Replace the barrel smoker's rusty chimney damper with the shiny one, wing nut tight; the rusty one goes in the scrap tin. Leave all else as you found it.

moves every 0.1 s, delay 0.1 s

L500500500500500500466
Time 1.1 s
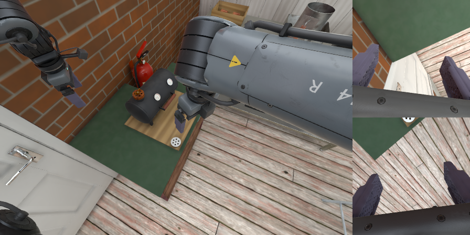C559 R513603309497600502580501560094e556516243 L409610340500600501544501410094e375523275

R505500498 L505501498500499500500
R513500494 L513502495500498500500
R522500489 L525505492500497500500
R530500485 L536507488500496500500
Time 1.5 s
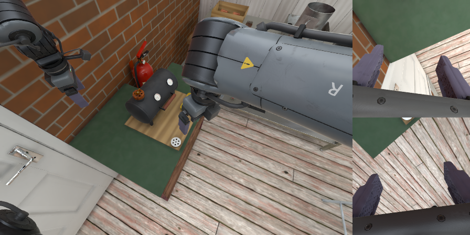C559 R519603306497600502580501560094e561515240 L415612338500600501546501411067e376523276

R530500485 L543508486500495500500
R522500489 L546508485499494500500
R512500494 L547508484499494500500
L547508484500494500500
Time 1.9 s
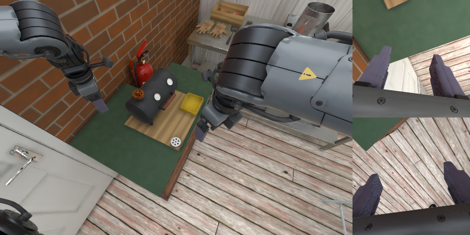C559 R529603301497600502580501560094e569513236 L438616330499600500555501416060e384521282

L548509484500494499500
R500500500 L548508485500494499500
L546508486500494499500e529498518
L544508486499495500500e526506522
